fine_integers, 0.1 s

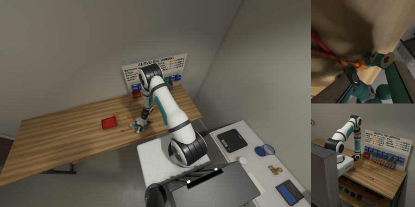R 388 213 18, -32 58 -75, -36 66 66, 38, tips 0 28 100, 17 -5 147, 16 22 108, -15 20 107, -17 -6 146. Camera 11 164 949, 53 -19 -83, -33 -95 0
38779,21290,1759,6944,-26991,-10115,3788,0,2830,9958,1729,-541,14685,1605,2164,10787,-1532,2047,10726,-1727,-586,14641

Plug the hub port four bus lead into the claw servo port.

38812,21197,1661,6944,-26999,-10111,3800,0,2822,9966,1744,-565,14647,1609,2171,10793,-1537,2057,10741,-1725,-689,14742
